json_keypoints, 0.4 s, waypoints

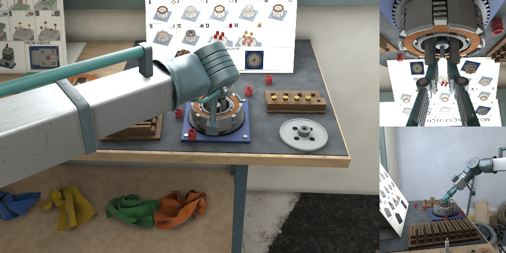R 660 -506 90, 70 0 -72, 0 100 0, 14. Base. Camera -12 -528 581, 74 10 -66, 9 -99 -5
{"arm": {"points": [576.4, -506.5, 175.8, 660.0, -522.9, 89.6, 659.8, -489.0, 89.7]}, "base": [0.0, 0.0, 0.000]}

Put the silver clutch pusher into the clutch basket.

{"arm": {"points": [577.4, -506.9, 189.3, 661.0, -523.6, 103.1, 660.8, -489.3, 103.2]}, "base": [-0.1, 0.0, 0.000]}
